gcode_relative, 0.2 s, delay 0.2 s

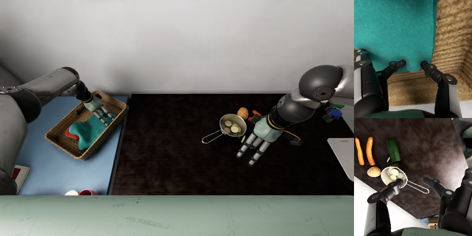R 381 -299 984, 10 1 -99, -83 56 -8, 42, tips 0 -31 145, 23 103 129, 0 29 147, -23 100 131. L 639 431 786, 10 -10 -99, 74 67 1, 31, tips 0 26 144, 23 -95 136, 0 -23 145, -23 -95 136. Base. Head 0 57. Camera 124 -1 1531, 54 0 -84, 0 -100 0

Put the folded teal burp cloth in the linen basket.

T1 G91 G1 X0.0 Y0.0 Z0.0 A0.0 B0.0 C0.0 S42.5
T2 G91 G1 X6.3 Y-2.9 Z-0.3 A-0.8 B-0.6 C0.1 S31.0
T2 M100 (index) 0.0 -1.0 -0.8
